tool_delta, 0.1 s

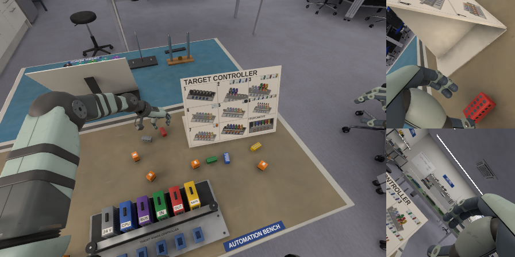R 420 312 293, -22 76 61, -26 -65 72, 37, tips 13 14 105, 20 64 106, 5 64 105, -8 34 55. L -144 618 491, 0 100 1, -88 1 -47, 42, tips 13 -12 105, 20 -66 106, 6 -67 105, -8 -34 56. Base. Head 0 53. Camera 1493, 0 80 61, 100 0 0

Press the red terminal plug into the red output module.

R500500500500500500500t500501499i500500500m500500500r500500500 L505502510500500500495t500496500i500504500m500503500r500500500 B500500500
